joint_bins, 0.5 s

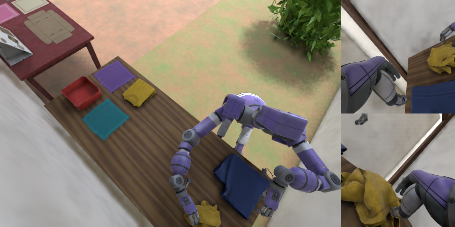R joints 97 35 -40 54 121 -45 -77, 760 -184 62, 53 47 -71, 40 60 69, 42, tips 15 19 124, 21 75 126, 4 75 125, -12 76 122. L joints 131 46 -75 124 49 -89 73, 569 115 166, 31 0 -95, -95 0 -31, 47, tips 15 -16 124, 21 -78 125, 4 -78 125, -12 -78 122. Torso joints 254. Base. Camera 750 -400 1196, -43 -12 -89, -38 92 6

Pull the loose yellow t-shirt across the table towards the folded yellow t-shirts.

128 127 128 125 128 127 126 78 128 133 128 128 121 128 128 122 128 128 122 128 128 128 128 128 128 128 128 125 128 128 128 128 128 128 128 128 128 128 128 128 128 128 128 128
